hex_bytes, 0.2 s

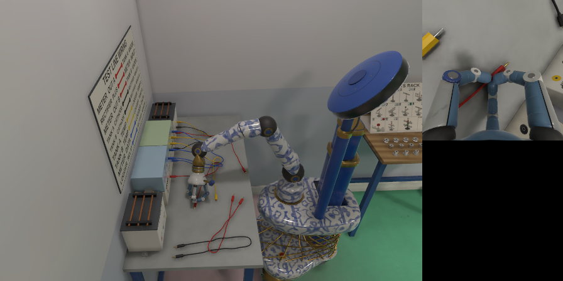R -109 1127 936, -10 85 -51, -93 -26 -25, 5, tips 0 -11 132, 8 5 129, -9 5 132. Base. Camera 1134, -2 63 78, 100 3 0

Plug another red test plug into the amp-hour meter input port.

8218157C0800800800FFF80080D806800800800800800800800800800
